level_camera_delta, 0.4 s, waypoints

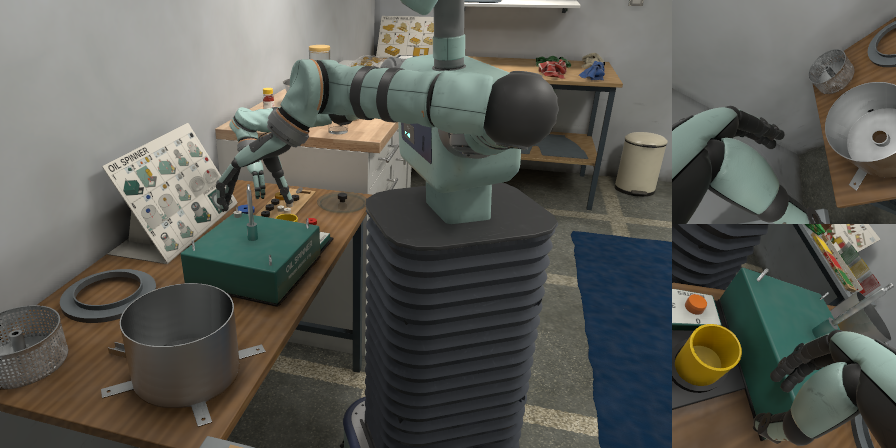R -225 621 1500, 2 100 -1, 22 -2 -97, 31, tips 12 17 104, 20 61 106, 5 61 105. L -128 356 828, 0 100 0, 99 0 14, 81, tips 13 10 103, 18 -89 104, 3 -90 105. Base. Camera 1501, 0 43 90, 100 1 0

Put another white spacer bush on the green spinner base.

R559552634501552501501t500500500i500500500m500500500 L499500500 B500500500
